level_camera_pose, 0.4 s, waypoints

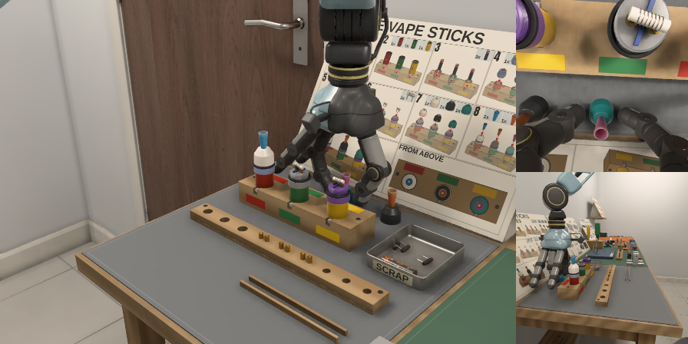R 127 419 849, 0 100 0, -70 0 71, 39, tips 0 -32 176, 30 123 159, 0 30 178, -30 122 160. Camera 448, -1 42 91, 100 3 0
R532605462500600500430500571039t500500500i500500500m500500500r500500500

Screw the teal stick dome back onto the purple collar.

R532606462500600500430500571029t500505500i500503498m500494499r500503497
